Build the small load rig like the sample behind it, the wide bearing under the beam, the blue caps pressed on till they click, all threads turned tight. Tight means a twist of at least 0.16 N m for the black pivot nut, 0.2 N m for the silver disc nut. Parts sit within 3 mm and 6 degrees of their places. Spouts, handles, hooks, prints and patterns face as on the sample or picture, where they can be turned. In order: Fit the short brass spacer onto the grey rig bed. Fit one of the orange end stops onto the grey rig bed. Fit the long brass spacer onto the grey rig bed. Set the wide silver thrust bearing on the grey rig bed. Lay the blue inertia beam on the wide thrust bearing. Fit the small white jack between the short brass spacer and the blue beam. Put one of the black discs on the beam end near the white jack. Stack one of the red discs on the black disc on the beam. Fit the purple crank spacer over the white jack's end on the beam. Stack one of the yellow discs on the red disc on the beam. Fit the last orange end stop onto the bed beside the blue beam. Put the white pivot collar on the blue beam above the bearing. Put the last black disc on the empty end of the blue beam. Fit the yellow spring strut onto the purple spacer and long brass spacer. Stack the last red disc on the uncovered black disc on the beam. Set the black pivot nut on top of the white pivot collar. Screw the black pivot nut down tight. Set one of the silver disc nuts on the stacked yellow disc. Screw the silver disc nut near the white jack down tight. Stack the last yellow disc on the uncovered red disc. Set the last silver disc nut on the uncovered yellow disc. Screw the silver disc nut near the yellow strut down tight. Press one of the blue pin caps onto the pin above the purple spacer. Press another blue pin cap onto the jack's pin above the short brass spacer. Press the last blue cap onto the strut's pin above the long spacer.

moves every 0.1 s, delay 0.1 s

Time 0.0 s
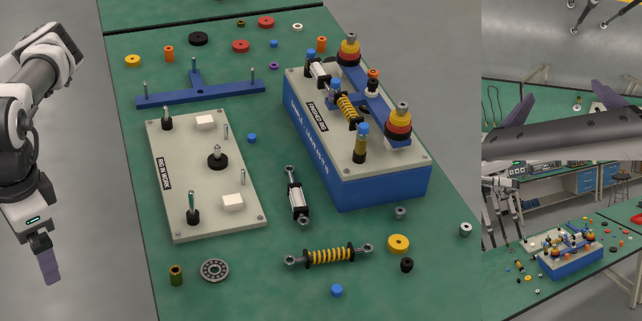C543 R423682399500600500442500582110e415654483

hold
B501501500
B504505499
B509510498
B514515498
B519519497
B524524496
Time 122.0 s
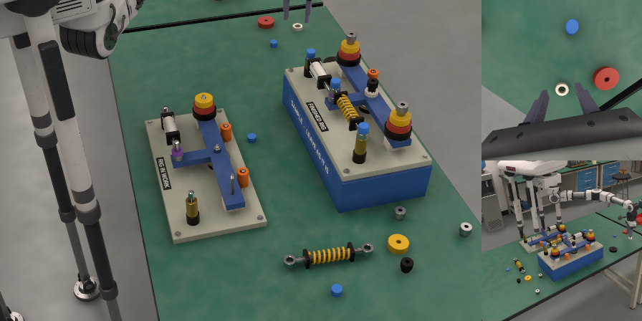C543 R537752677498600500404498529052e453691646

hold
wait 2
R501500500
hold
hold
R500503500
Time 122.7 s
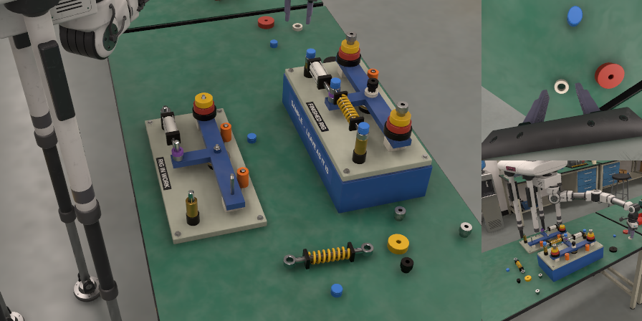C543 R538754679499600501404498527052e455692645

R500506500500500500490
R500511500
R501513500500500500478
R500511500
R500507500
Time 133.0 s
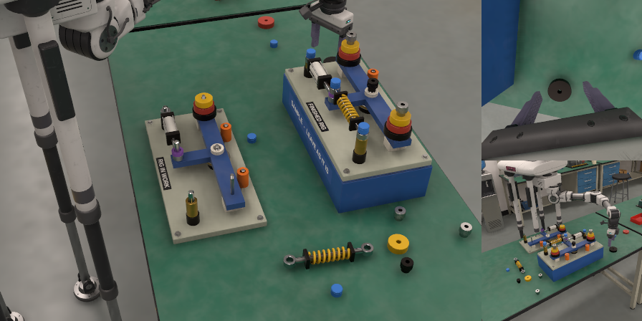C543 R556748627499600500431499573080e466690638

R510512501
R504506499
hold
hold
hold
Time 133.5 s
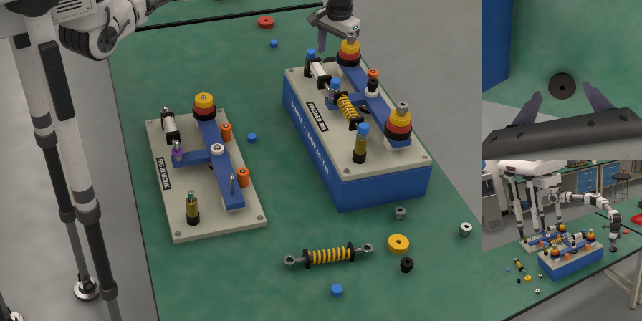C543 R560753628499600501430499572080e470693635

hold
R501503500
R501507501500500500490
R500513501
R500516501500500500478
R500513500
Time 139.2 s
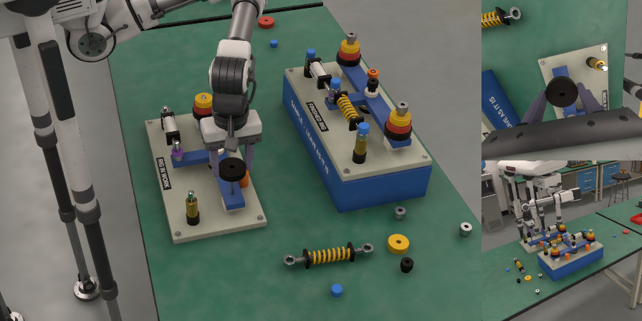C543 R492730491501600501403501475057e497665580

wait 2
R500500500
R500501500
R499504500
R499506500
R499511500
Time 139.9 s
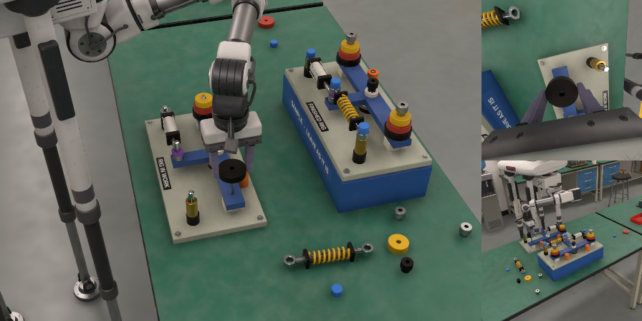C543 R492731491501600501403501476057e497665580

R500515500
R500519500
R500521500
R500521500
R500519500
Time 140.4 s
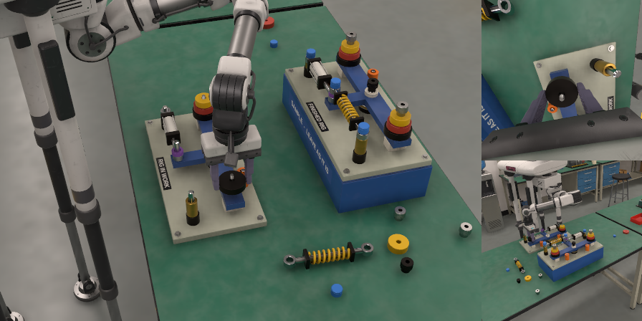C543 R492740491501600501403501476057e498669580

R500513500
R500507500
hold
hold
R500501500500500500513
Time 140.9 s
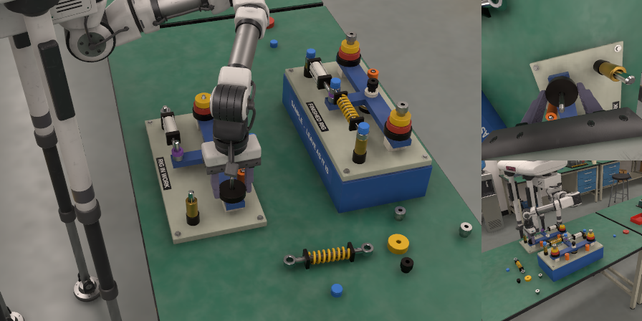C543 R492745491501600501403501476057e499672579

hold
hold
hold
hold
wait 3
R500495500
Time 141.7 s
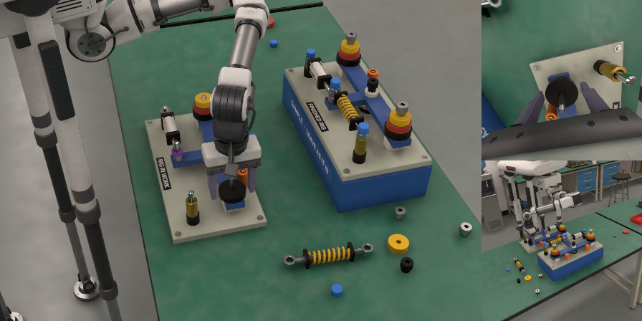C543 R492746491501600501403501476070e499672579

R500490499500502500500
R502485495500506500500
R504483490500511500500
R508485480500518500500
R513491471500525500480
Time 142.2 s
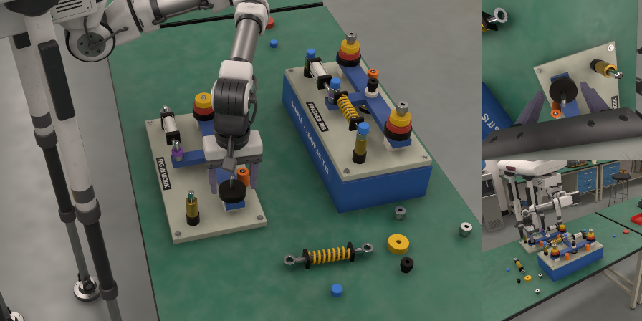C543 R493739489501600500401501486070e499670578

R518498464500530500500
R523504461500532500500
R528506462500533500500
R532507464500534500500
R536507469500534500500
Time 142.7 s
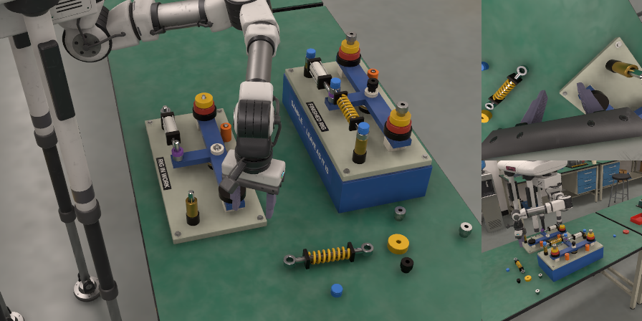C543 R504740470500600501408500539052e501675561

R539507474500534499500
R543507479499534499500
R545507484499534500500
R546508489500534500500
R544509493500532499500
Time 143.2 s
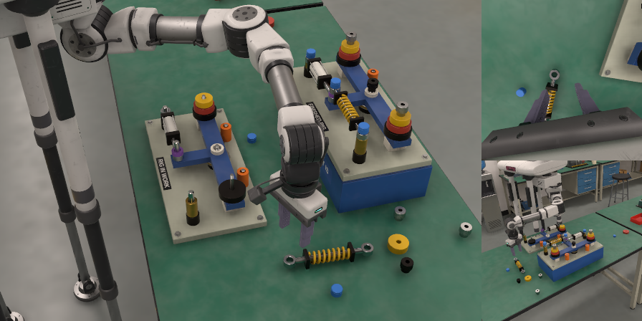C543 R524743459500600501445499584050e500682546

R538510496499527499500
R530511499499521499500
R519511500500514499500
R509509500500508499500
hold
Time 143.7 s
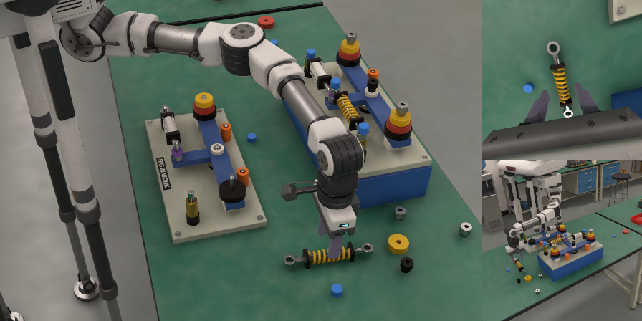C543 R539748458500600501481499598050e498687537

hold
R500500500
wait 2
R500503500
R500507500
R500513501
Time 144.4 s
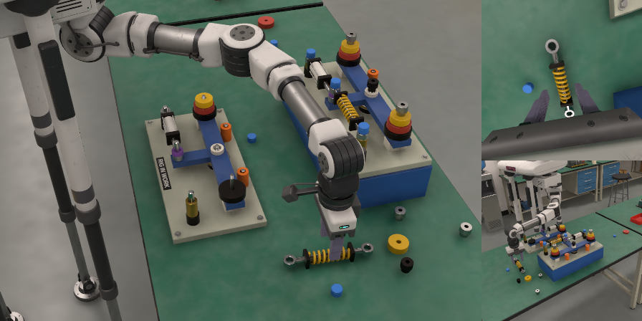C543 R540749458501600501482499598050e498688537

R501516501500500500490
R501518501
R500516500500500500478
R500513500
R500509500
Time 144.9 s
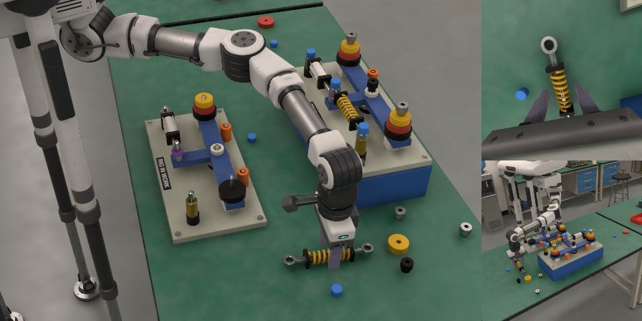C543 R540757458501600501482499598045e498691537

hold
hold
hold
R500500500500500500472
hold
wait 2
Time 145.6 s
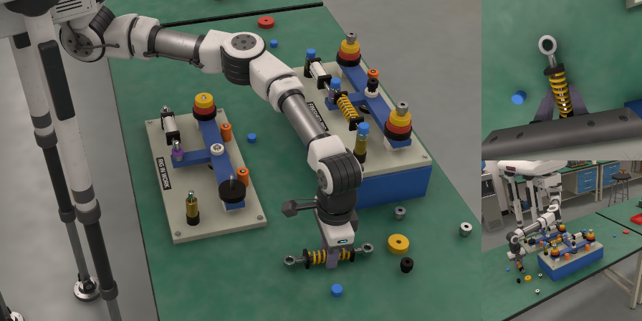C543 R540759458501600501482499598028e498693537

hold
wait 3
R500497500
R499492500500499500500
R495483502500495500500
R490474505500491500500
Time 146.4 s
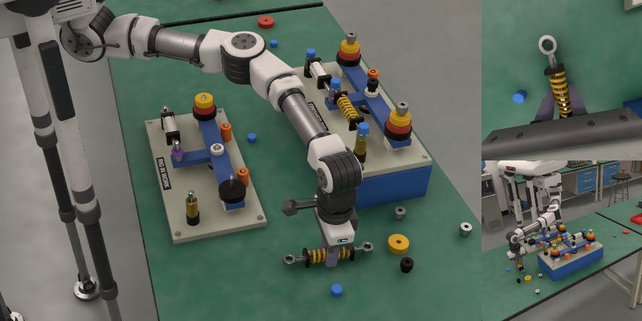C543 R540758458501600501481499598026e498692537

R483466510500486500500
R476462514500481500500
R469461518500477500500
R464462520500475501500
R462465522500474501500
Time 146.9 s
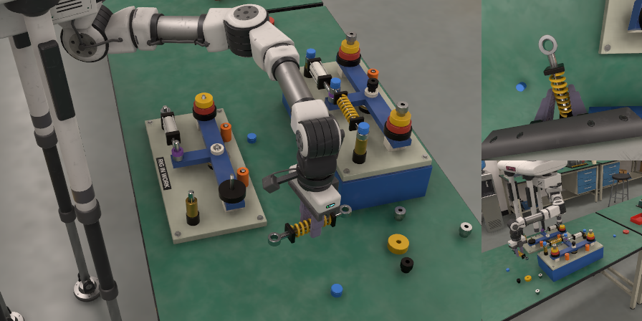C543 R528741464501600501452500588026e500682548

R460467523500473500500
R458471525500473500500
R457473525500473501500
R456478526500474501500
R455482526500474501500
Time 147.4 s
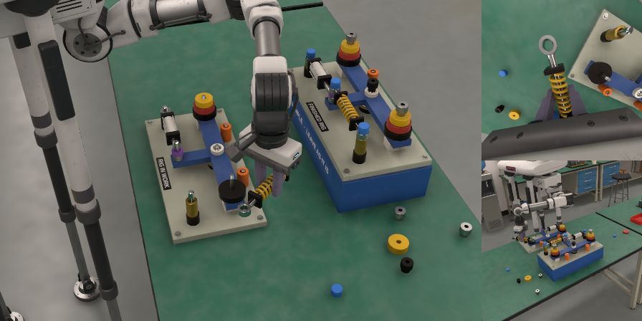C543 R508726476501600500418501557026e500670564

R453489527500473501500
R452494527500473501500
R452500527500473501500e496497523
R453505528501474501500e499506520
R455512526500474501500e499506518
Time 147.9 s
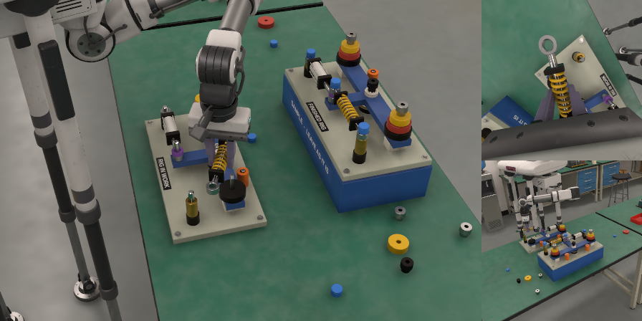C543 R487722489501600500402501519026e496662578

R458516524500475500500e496498515
R466518520500479500500
R475518515500484500500
R486514508500490501500
R493510503500495501500
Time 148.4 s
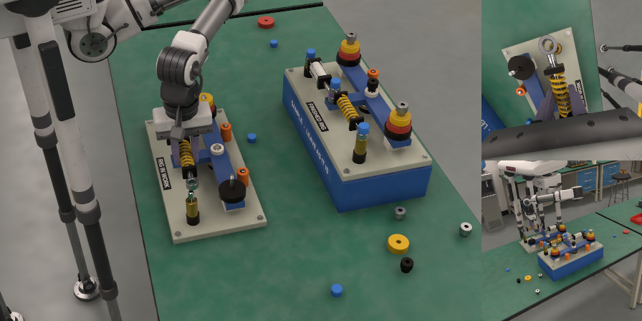C543 R467731500501600500402501478026e495663585

R498504501
R499501500
hold
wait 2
R500500500501500500500
R500502500
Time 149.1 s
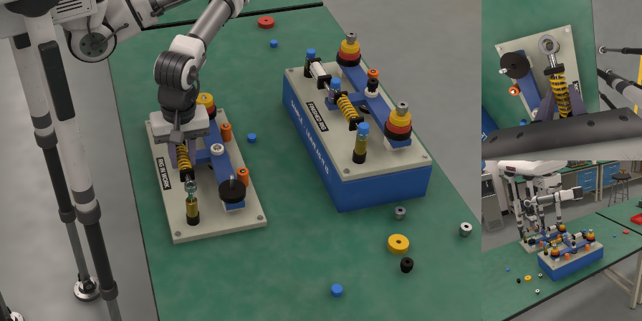C543 R466733500500600500403500476026e495663585

R500506500501500500500
R499509500501500500500
R499513500
R500515500501500500500
R500513500
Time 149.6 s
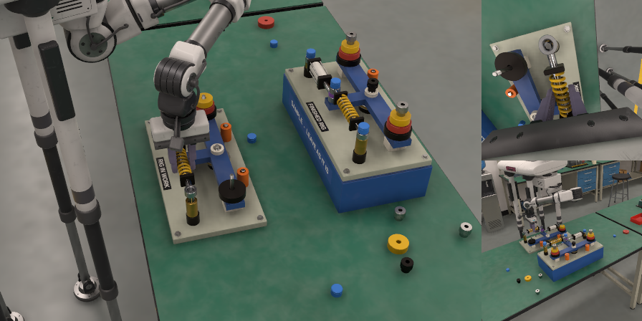C543 R466737501500600502403501476027e496664583

R500508500
hold
hold
hold
R500501500501500500514
hold
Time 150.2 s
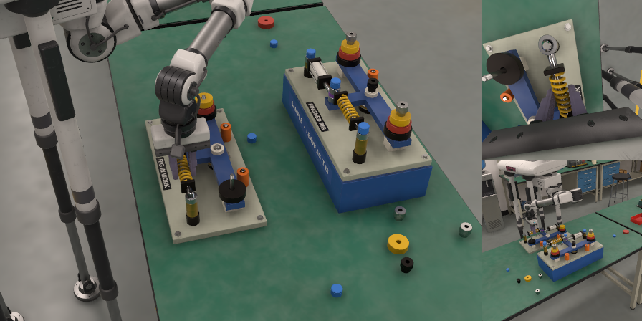C543 R466741501500600502403501476026e497666582

hold
hold
hold
hold
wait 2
R500495500
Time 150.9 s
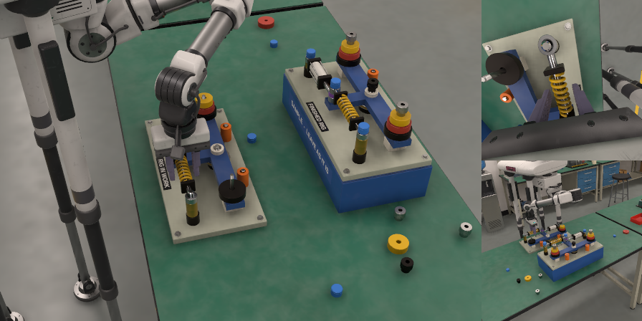C543 R466742501500600503403501476041e497666581

R500489500499501500500
R501480501
R502474505499501500532
R507473513499501500500
R512476524499502500500
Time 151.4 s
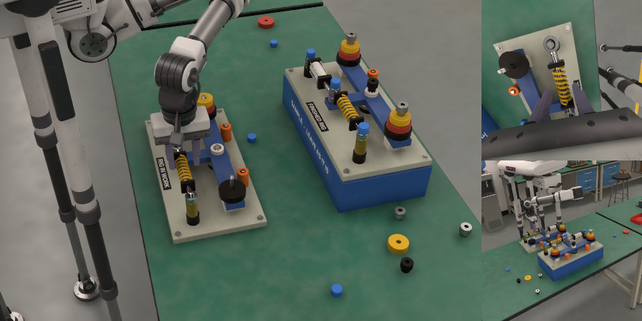C543 R467733502500600502403501477041e495663584

R518484536499503500500
R523491545499504500500
R525497551500505500500
R526499553501505500500
R526500553501505500500
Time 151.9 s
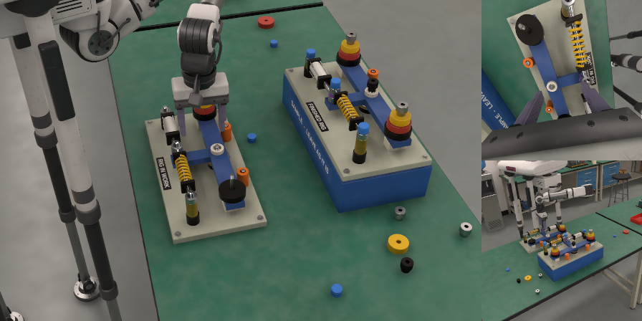C543 R477727522500600500401500483073e486665609

R525501554500504500500
R523502555500504500500
R522502556501504500500
R521503555501504500500
R521504556501505500500
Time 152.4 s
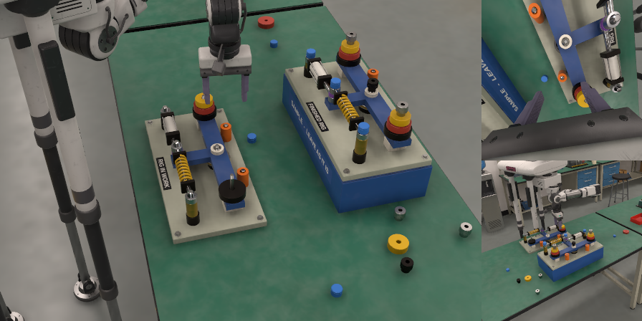C543 R489727550500600500400500491073e467674635

R520504556500505500500e460520527
R520503556500504500500
R520504556501504500500
R519504556501505500500
R518505556501505500500e467500512
